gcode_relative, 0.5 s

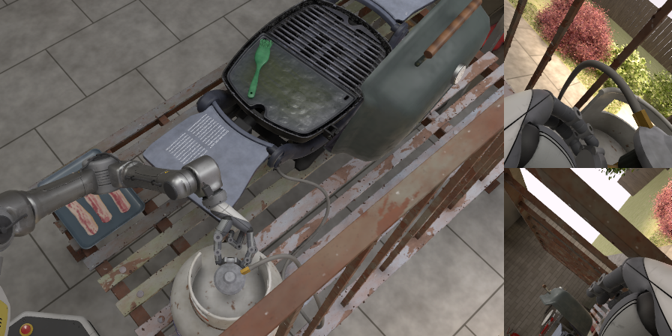R 482 -45 675, 0 100 -7, 100 0 0, 104, tips 9 -10 133, 25 112 135, 7 113 135, -11 113 131. L 648 261 411, -6 -91 -40, -96 -4 26, 44, tips 13 -19 134, 27 -77 135, 5 -81 135, -11 -47 60. Camera 659 -199 1747, 1 48 -88, 100 7 6

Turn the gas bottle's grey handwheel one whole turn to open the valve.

T2 G91 G1 X3.1 Y0.1 Z-2.0 A-1.6 B27.2 C-0.3 S28.9
